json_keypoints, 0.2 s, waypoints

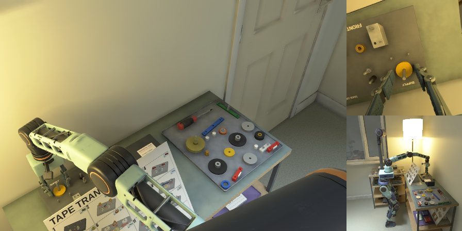R 708 147 69, 1 0 -100, 2 100 0, 52. Base. Camera -63 259 1056, 55 -46 -70, -65 -76 0
{"arm": {"points": [707.0, 146.4, 188.8, 707.0, 110.6, 68.7, 708.8, 182.4, 68.8]}, "base": [0.0, 0.0, 0.000]}

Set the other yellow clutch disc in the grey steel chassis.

{"arm": {"points": [704.0, 135.5, 223.7, 703.8, 98.3, 103.6, 705.7, 173.1, 103.7]}}
